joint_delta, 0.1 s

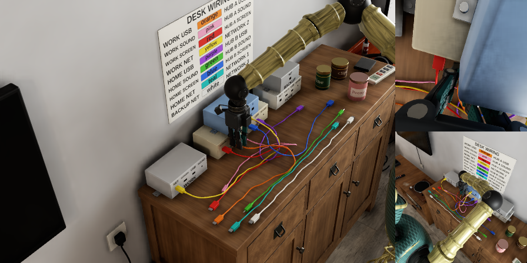R joints 120 10 58 93 -58 -65 68, 718 122 54, -1 0 -100, 0 -100 0, 15. Torso joints 559. Camera -135 1241 1211, 54 -57 -62, -76 -65 -6

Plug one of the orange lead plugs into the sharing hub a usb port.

R499500498496494504499485
